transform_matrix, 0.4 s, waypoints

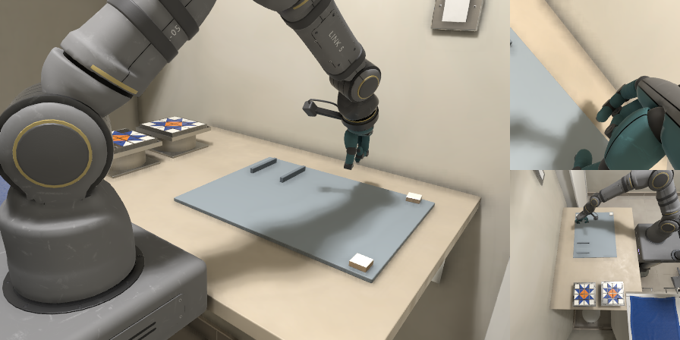R 590 -93 65, 0 0 -100, 99 12 0, 21, tips 13 16 91, 14 63 91, 5 37 62. Base. Camera -129 -400 346, 74 57 -36, 62 -78 3
matrix: -0.120 0.993 -0.004 0.590 0.993 0.120 0.003 -0.093 0.004 -0.003 -1.000 0.065; gripper: 0.021; thumb: 0.013 0.016 0.091; index: 0.014 0.063 0.091; middle: 0.005 0.037 0.062
base: 0.000 0.000 0.000

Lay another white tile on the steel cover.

matrix: -0.149 0.989 0.004 0.642 0.989 0.149 0.000 -0.198 -0.001 0.004 -1.000 0.044
base: 0.000 0.000 -0.001
